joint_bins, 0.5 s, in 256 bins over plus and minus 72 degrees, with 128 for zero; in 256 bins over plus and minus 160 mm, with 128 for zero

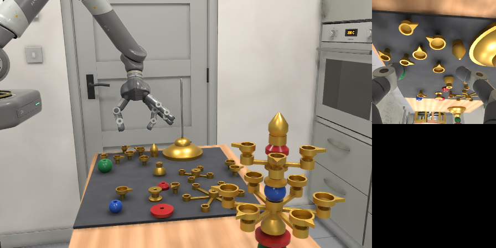R joints -40 35 -5 110 -44 62 33, 490 165 120, 5 -47 -88, 100 10 0, 80, tips 0 -59 176, 30 125 157, 0 44 178, -30 125 157. Torso joints 841. Base. Camera 616 -1077 438, 4 97 -25, 100 -5 -2

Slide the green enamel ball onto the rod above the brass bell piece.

137 122 123 145 135 116 140 97 128 135 127 128 127 129 128 117 126 128 125 130 128 128 128 128
